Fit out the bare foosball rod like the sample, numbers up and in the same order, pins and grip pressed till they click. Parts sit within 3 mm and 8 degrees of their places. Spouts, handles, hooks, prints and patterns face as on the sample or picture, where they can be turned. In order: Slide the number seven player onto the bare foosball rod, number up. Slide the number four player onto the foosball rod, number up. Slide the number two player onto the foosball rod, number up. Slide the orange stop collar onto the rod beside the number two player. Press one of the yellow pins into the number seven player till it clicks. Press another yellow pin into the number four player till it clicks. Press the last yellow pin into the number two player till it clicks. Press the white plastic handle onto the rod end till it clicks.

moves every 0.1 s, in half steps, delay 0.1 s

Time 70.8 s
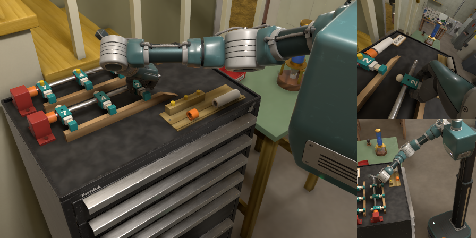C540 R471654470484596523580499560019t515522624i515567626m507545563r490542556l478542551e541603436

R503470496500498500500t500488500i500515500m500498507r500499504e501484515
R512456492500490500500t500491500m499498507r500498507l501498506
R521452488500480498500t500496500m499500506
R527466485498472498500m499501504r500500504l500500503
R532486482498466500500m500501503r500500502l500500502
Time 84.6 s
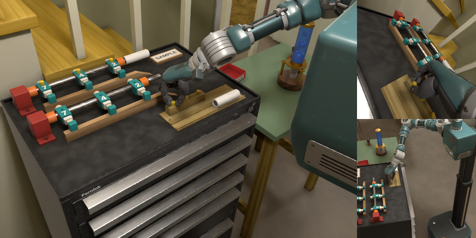C540 R498655454495600501407495536010t515533625i524557626m506560625r490540566l479540560e598577464

Ri500494500m500495500
Ri500499499m500494499
R503500496i499501499m500494500
Rt500505499i499495498m500498499
Rt500510497i499494497m500497497r500501498l500500498
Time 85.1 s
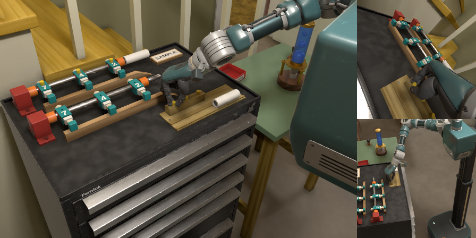C540 R497655454495600501407495536006t515531625i523552626m506553626r490540566l479540560e598577464

Rt501514496i498492497m500496496r500500497
Ri498494497r500500497l500500497
R503498496t502513496m499494497r500500497
R502488498r500500497l501500498
R502472498r500500497l501501498
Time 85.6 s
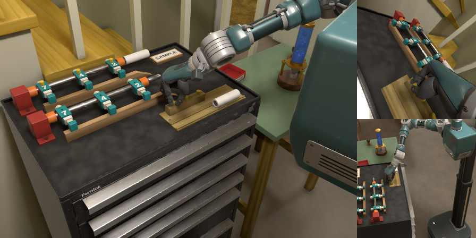C540 R497655453495600501407495536003t514534624i523549625m506554625r490540562l479540556e598577464

R495450497
R479440492t504514496i499495498m500494498r500500497l500500498
R446456485500498498500e448486506
R414480479r500501498l500500498e412498503
R399492476501500496500e398500498
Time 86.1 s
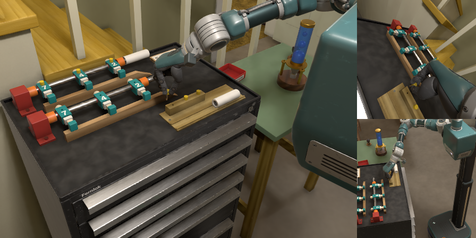C540 R490644452496600501407496536002t514534624i524548625m506554625r491540558l479540553e594573465

R399494476
R403492477500500498500m500494497r499501499l500501499
R405492477500500498500
R403492477500500498500
R401492476t504514496r500501499l500501499
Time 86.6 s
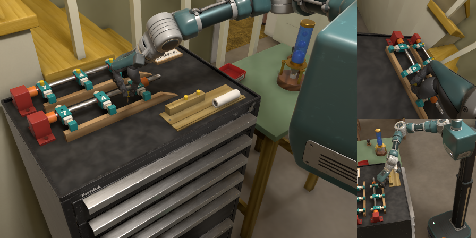C540 R460642446499600501407499536001t514534624i523547624m506554625r490542557l478541552e561574460

R401492476500500498500e403500456
R403492477e404496450
R403492477502500498500e406500441
R405494477e409502433
R413494477
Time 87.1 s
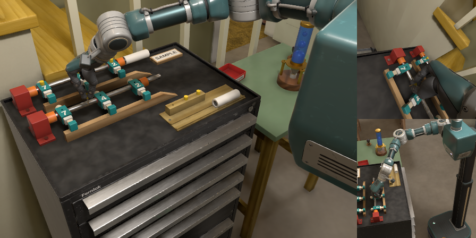C540 R435641441502600501407501536001t514534624i523547624m506554625r490542556l478542551e540574449

R426496481500500500500
R449502488500500498500
R473506493t505513496m500492496r500501500
R491506496
hold
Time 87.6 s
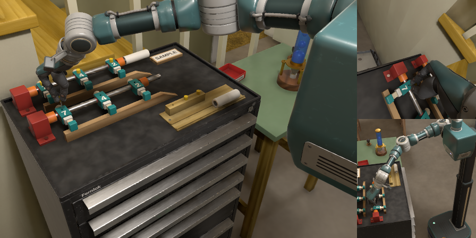C540 R420641438503600502407502536001t514534624i523547624m506554626r490543556l478542551e524575434

Rm499494497
hold
Rt505513496i499498499m499492496
hold
R503498496
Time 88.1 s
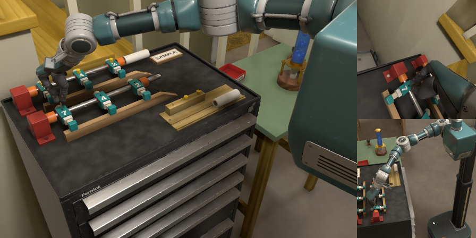C540 R420641438503600502407502536001t515534624i523547624m506554625r490543556l478542551e524576433

hold
R503498496
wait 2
R500504498
R498508498
R499510496
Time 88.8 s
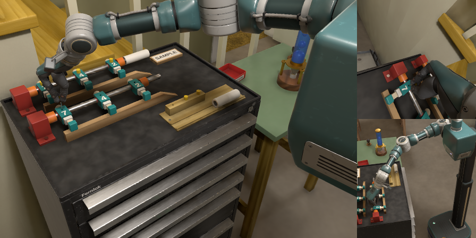C540 R420642438503600502407502536001t515534624i523547624m506554625r490543556l478542551e524576433

R501510496
hold
hold
Rt506514495
hold
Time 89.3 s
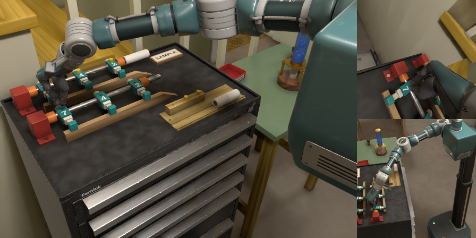C540 R420644438503600502407502536001t515534624i523547624m506554625r490543556l478542551e523577432

R503500496
R503506496
R503512496t503513496
R503516496
R503520496
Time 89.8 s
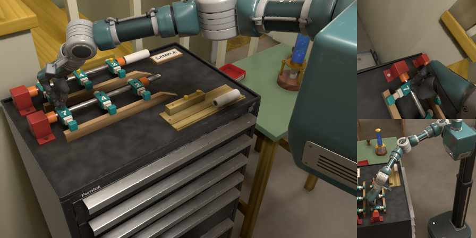C540 R420645438503600502407502536000t517535624i524547625m506554625r490543556l478542551e523578432

R503522495t502513496m500495497
R505524495500502498500
R502514498
hold
hold
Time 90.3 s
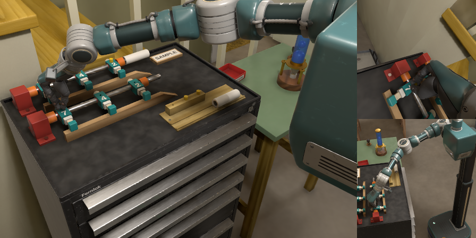C540 R420647438502600502407502536000t517535624i523547624m506554624r490543556l478542551e523579430

R502506498t501510497i499499500m500496499
R501500496t500503499i500499500m500499500
R503494496t500499500i500501500m500501500
R505490497
R509482498t500498500i500501500m500501499
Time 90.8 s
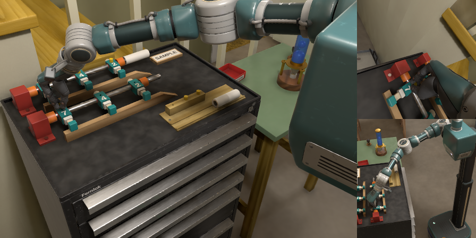C540 R420647438503600502407502536003t517534624i524549625m506555625r490543556l478542551e523579431

R511476498t500497500i500502501m500502499
R509482498t500496500i500503501m500503499
Rt500498500i499506500m500503500r500499502l500499501
Rt499501500i499506499m500503501r500500504l501498505
Rt499503500i500509500r500499504l500499503
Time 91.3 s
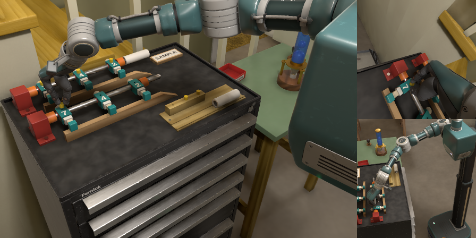C540 R421643438503600502407502537010t516530624i523551626m506559624r490543556l478542551e524577434

Ri501507500r500497505l501498505
Rr500497504l500499504
Rt499505500i500494500m500495500r500499505l501499505
R498498500i500495500
R498500502t500504500i500494500m500495500
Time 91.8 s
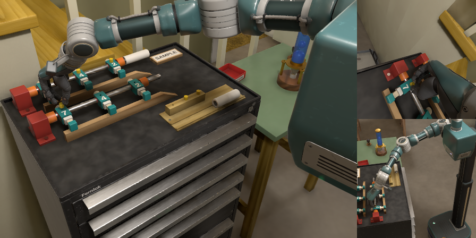C540 R421643438503600502407502536011t515534624i524559626m506559625r490540564l479539558e524577433

Rt500504500i500494499m500495500
R503502496t500504500m500495500
R503504496i500497500
R503506496t500504500
R501508494t500503499i499498499m500498499l500500499
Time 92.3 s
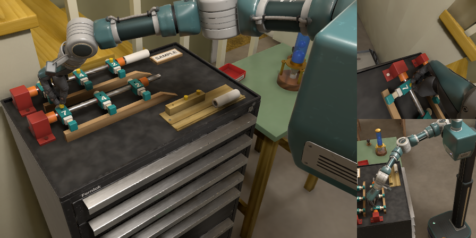C540 R420644439503600502407502536000t515540624i524551625m506551625r490540566l479539560e524578433

R501512494t501509497i498495498m500495498r500500498l500500498
R503522495t502515494i498492497m500492496r500500497l500500497
R505530495t502517494i498492497
R507538495m499492496r500500497l501501497
R507542495r500500497
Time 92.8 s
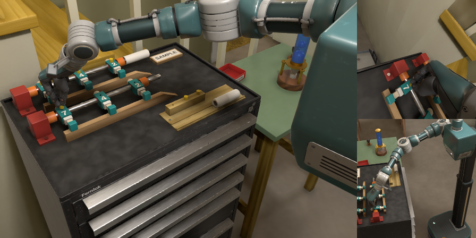C540 R421645438502600502407501536000t516541624i524549625m507550625r490540563l479539557e523579432

Rl501501498
Rt502516494r500500497l500500498
hold
Rr500501497l500500498
R505542497
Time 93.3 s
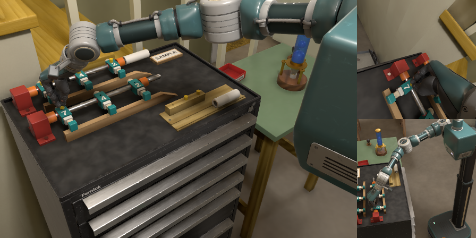C540 R421645438501600502407500536000t515542624i524549625m505550625r491540558l479540553e523579432

hold
R505546497r499501499l500501499
R505548497
hold
Rr500501499l500501499
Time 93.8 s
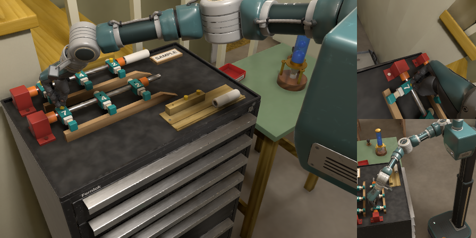C540 R421645438501600502407500536000t515542624i524549625m505550625r490542556l478542551e523579431

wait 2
R504550499
R504552499
R505554497
R503542496
Rr500501500
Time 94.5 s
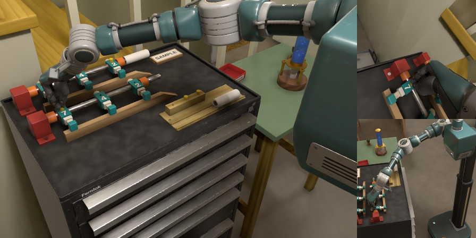C540 R420647438501600502407501536000t515545623i524550625m505549624r490542556l478542551e523580431

hold
hold
R503518496t502512495e500498502
R498496498t501504498i499498499m500500499r500499502l500499501
R498480498t501490501i501508500m501511500r500497504l501499503
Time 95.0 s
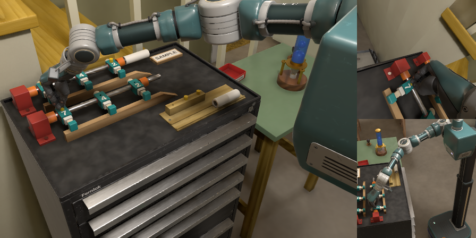C540 R421647438503600502407502536000t515545623i524550625m505549624r490543556l478542551e523580431

R505466497t500482501i501516500m501515500r500498508l501498507
R531458500t500481502i500516500m501514501r500499505l501498506
R561466510502500502500i499511500m500511501
R586484521i499505500r500500502l500500502
R601502524500498502500l500500502e589490577
